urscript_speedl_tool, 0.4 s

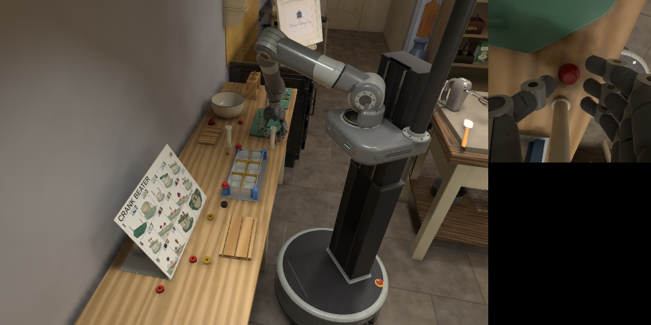R 169 990 1536, 4 100 0, 100 -4 -1, 34, tips 0 -29 175, 30 27 178, 0 28 178, -30 27 178. Base. Camera 1036, 1 61 79, 100 -1 0

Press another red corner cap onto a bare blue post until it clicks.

speedl(in_tool([0.000, -0.002, 0.052, 0.00, 0.00, 0.00]), a=5)
rq_move(198)
set_thumb([0.000, 0.000, 0.000])
set_index([0.000, 0.000, 0.000])
set_middle([0.000, 0.000, 0.000])
set_ring([0.000, 0.000, 0.000])
set_base([0.000, 0.000, 0.000])
